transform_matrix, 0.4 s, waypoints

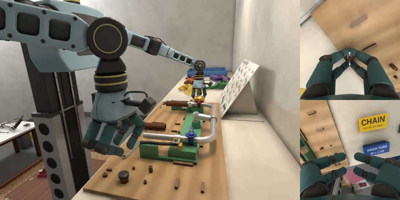R 391 -375 163, -1 0 -100, -27 -96 0, 15, tips 19 -15 109, 19 16 109, -19 15 109, -19 -15 109. L 502 506 30, 0 0 -100, -53 -85 0, 0, tips 19 6 131, 19 -9 131, -19 -8 131, -19 7 131. Base. Camera 564 -675 364, -30 92 -26, 95 30 -6
right matrix: 0.962 -0.271 -0.006 0.391 -0.271 -0.962 0.000 -0.375 -0.006 0.002 -1.000 0.163; gripper: 0.015; thumb: 0.019 -0.015 0.109; index: 0.019 0.016 0.109; middle: -0.019 0.015 0.109; ring: -0.019 -0.015 0.109
left matrix: 0.849 -0.529 -0.001 0.502 -0.529 -0.849 -0.003 0.506 0.000 0.003 -1.000 0.030; gripper: 0.000; thumb: 0.019 0.006 0.131; index: 0.019 -0.009 0.131; middle: -0.019 -0.008 0.131; ring: -0.019 0.007 0.131
base: 0.000 0.000 0.000

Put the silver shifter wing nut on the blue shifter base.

right matrix: 0.962 -0.272 -0.006 0.391 -0.272 -0.962 0.000 -0.374 -0.005 0.001 -1.000 0.163; thumb: 0.019 -0.016 0.109; middle: -0.019 0.014 0.108; ring: -0.019 -0.016 0.109
left matrix: 0.851 -0.525 0.003 0.502 -0.525 -0.851 -0.004 0.505 0.005 0.001 -1.000 0.038; thumb: 0.019 -0.009 0.123; index: 0.019 0.015 0.117; middle: -0.019 0.015 0.118; ring: -0.019 -0.016 0.117
